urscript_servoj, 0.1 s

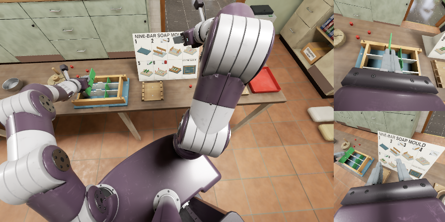R joints 50 -16 37 99 -111 -46 -100, 435 -402 391, 82 6 -57, 8 -100 0, 40. L joints -5 41 34 62 -66 -25 -132, 694 51 169, 71 -44 -55, -53 -85 0, 3. Torso joints 714. Base. Camera -4 -36 770, 39 -26 -88, -56 -83 0
servoj([0.8724, -0.2757, 0.6383, 1.7342, -1.9339, -0.7966, -1.7509]) # right
rq_move(147) # right
servoj([-0.0814, 0.7090, 0.5963, 1.0855, -1.1447, -0.4354, -2.3124]) # left
rq_move(247) # left
set_torso([0.714])
set_base([0.000, 0.000, 0.0000])

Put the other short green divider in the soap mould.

servoj([-0.0831, 0.7452, 0.6396, 1.0133, -1.0480, -0.4047, -2.3815]) # left
rq_move(255) # left
set_base([0.000, 0.000, 0.0002])
